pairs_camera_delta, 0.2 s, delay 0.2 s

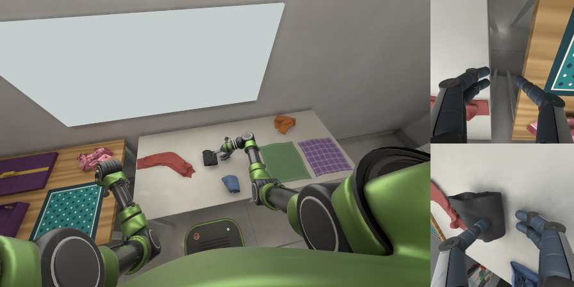R 20 89 977, -51 54 67, 84 17 51, 46, tips 0 -32 146, 12 30 147, -12 31 147. L -523 239 819, 0 54 84, -99 13 -9, 42, tips 0 30 145, 12 -29 147, -12 -29 147. Base. Head -11 57. Camera 1701, 0 -54 -84

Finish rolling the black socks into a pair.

R: position x=-3 y=+0 z=-1 rotation rx=+0.0 ry=-0.1 rz=+0.0 grip=-9 thumb thumb_x=+0 thumb_y=+5 thumb_z=+0 index index_x=+0 index_y=-6 index_z=+0 middle middle_x=+0 middle_y=-5 middle_z=+0 | L: grip=+1 thumb thumb_x=+0 thumb_y=+0 thumb_z=+0 index index_x=+0 index_y=+0 index_z=+0 middle middle_x=+0 middle_y=+0 middle_z=+0 | base forward=+0 left=+0 turn_left=+0.0
